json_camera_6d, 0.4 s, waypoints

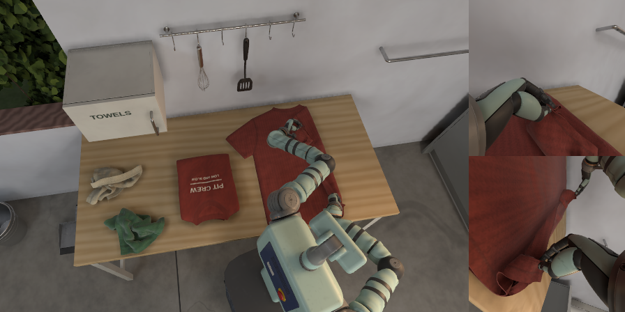R 496 224 1552, 62 27 73, -16 -87 46, 0, tips 14 37 103, 17 48 105, 3 44 104. L 348 -154 1713, 82 14 56, 5 95 -30, 0, tips 8 -43 100, 18 -43 103, 1 -50 106. Base. Camera 2335, 0 -46 -89
{"right": {"position": [0.496, 0.224, 1.552], "rotation": [-0.769, 0.400, 0.499, -0.157, -0.874, 0.459], "gripper": 0.000, "thumb": [0.014, 0.037, 0.103], "index": [0.017, 0.048, 0.105], "middle": [0.003, 0.044, 0.104]}, "left": {"position": [0.348, -0.154, 1.713], "rotation": [0.570, -0.272, -0.776, 0.046, 0.953, -0.300], "gripper": 0.000, "thumb": [0.008, -0.043, 0.100], "index": [0.018, -0.043, 0.103], "middle": [0.001, -0.050, 0.106]}, "base": [0.000, 0.000, 0.000]}

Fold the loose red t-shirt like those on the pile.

{"right": {"position": [0.490, 0.227, 1.559], "rotation": [-0.686, 0.431, 0.586, -0.158, -0.874, 0.459], "gripper": 0.000, "thumb": [0.018, 0.067, 0.084], "index": [0.016, 0.025, 0.093], "middle": [0.004, 0.037, 0.099]}, "left": {"position": [0.328, -0.143, 1.730], "rotation": [0.468, -0.246, -0.849, 0.047, 0.966, -0.254], "gripper": 0.000, "thumb": [0.017, -0.066, 0.085], "index": [0.016, -0.025, 0.094], "middle": [0.004, -0.036, 0.099]}, "base": [0.000, 0.000, 0.000]}
